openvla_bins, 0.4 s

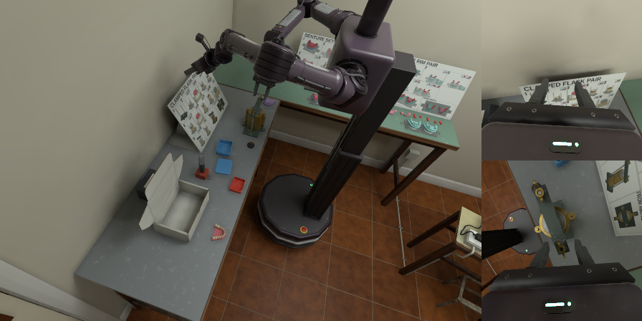R 102 -340 1375, -21 75 63, -83 -48 29, 50. L -211 -393 1121, -71 6 70, 50 -65 57, 52. Base. Camera 1039, 8 -62 -78

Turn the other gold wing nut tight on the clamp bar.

127 129 124 160 146 117 116 128 128 128 128 128 128 121 128 128 128
